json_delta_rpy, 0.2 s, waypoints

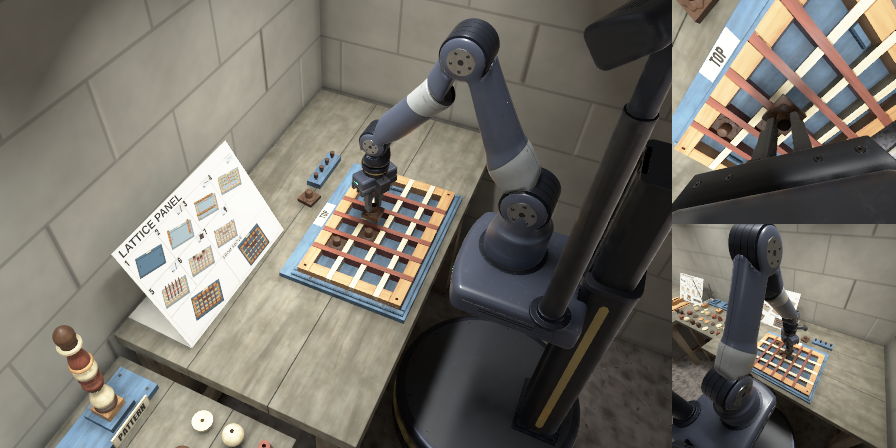R 434 -16 103, 0 0 -100, -50 -87 0, 21. Base. Camera 36 1026 1227, 30 -61 -73, -90 -43 -1

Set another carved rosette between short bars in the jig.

{"arm": {"position": {"x": -9.2, "y": -17.7, "z": -16.0}, "rotation": {"roll": -0.7, "pitch": 0.3, "yaw": -0.5}, "grip": 0.00}, "base": {"forward": -0.1, "left": -0.4, "turn_left": 0.0}}
